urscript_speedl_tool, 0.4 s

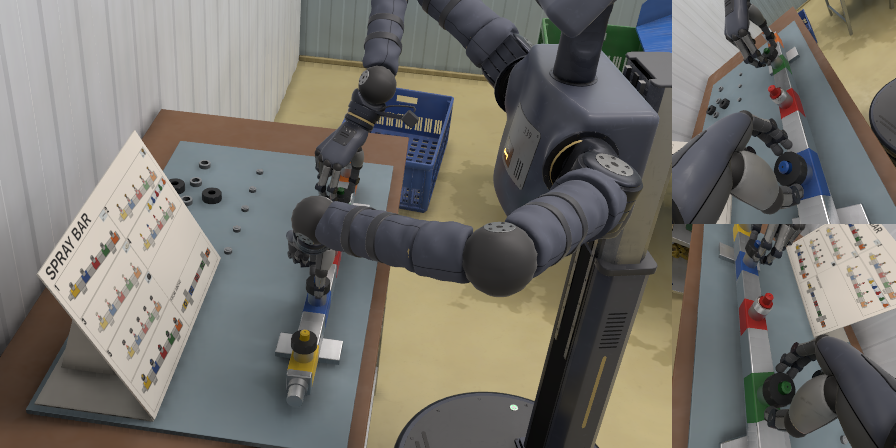R 63 958 1487, 0 100 1, -67 1 -74, 43, tips 15 18 125, 24 76 126, 6 76 126, -10 41 65, -22 39 59. L 23 956 1206, 1 100 -1, 4 -1 -100, 44, tips 14 -17 125, 24 -76 126, 7 -75 126, -10 -40 65, -21 -39 59. Camera 1063, 3 57 82, 100 -5 0

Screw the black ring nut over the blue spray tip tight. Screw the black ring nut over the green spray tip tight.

speedl(in_tool([-0.002, 0.001, -0.002, 0.00, -0.01, -0.84]), a=5) # right
rq_move(143) # right
set_thumb([0.000, 0.000, 0.000]) # right
set_index([-0.002, -0.002, 0.000]) # right
set_middle([0.000, 0.000, 0.000]) # right
set_ring([0.000, 0.000, 0.000]) # right
set_little([0.000, 0.000, 0.000]) # right
speedl(in_tool([-0.001, -0.001, -0.001, 0.01, 0.00, -0.84]), a=5) # left
rq_move(144) # left
set_thumb([-0.001, -0.003, -0.001]) # left
set_index([0.000, 0.000, 0.000]) # left
set_middle([0.000, 0.000, 0.000]) # left
set_ring([0.000, 0.000, 0.000]) # left
set_little([0.000, 0.000, 0.000]) # left
